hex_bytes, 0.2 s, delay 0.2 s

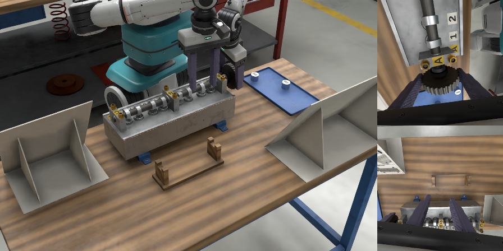R 40 707 1076, 0 100 0, -92 0 -39, 50. L 147 867 1360, 11 96 27, -54 -17 83, 90. Base. Camera 995, 0 62 78, 100 0 0

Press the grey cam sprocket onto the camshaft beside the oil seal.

8008008008008008009BE8008008007FB7F88015FE800800800
